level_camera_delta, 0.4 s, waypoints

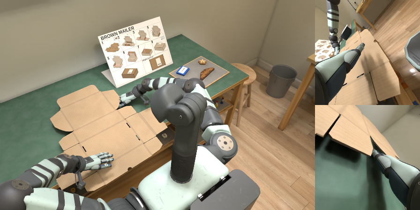R -171 981 979, -23 97 -4, -97 -23 -11, 26, tips 47 87 62, 22 121 81, 4 130 85, -15 122 82. L -240 937 559, 4 100 3, -67 5 -74, 24, tips 47 -87 63, 22 -118 85, 4 -129 85, -15 -122 81. Base. Camera 1753, 1 70 72, 100 -1 0

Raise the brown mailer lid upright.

R499500500500500500499i500501499m500499501 L468533556514487489499t500500500i500498497m500501501r500500500 B500500500
